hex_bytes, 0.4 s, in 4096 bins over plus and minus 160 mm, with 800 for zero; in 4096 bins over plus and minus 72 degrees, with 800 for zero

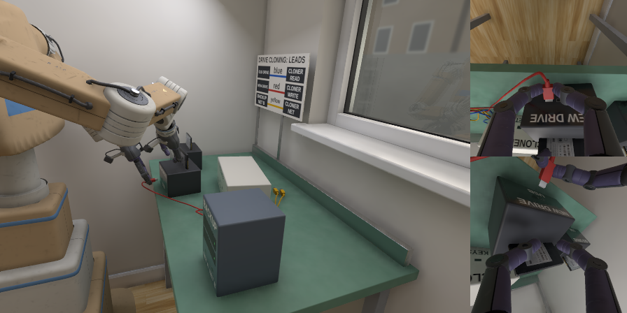R -212 310 877, -7 78 62, -74 -46 49, 22, tips 0 -19 146, 0 19 147. L -285 388 840, 38 92 11, -38 5 92, 9, tips 0 12 145, 0 -14 146. Base. Camera 446, 1 33 95, 100 -4 0

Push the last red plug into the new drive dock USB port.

7EA8488AE82C7E6803D378008008008008008008038C18617AA8397CBFFF800800800800800800800800800
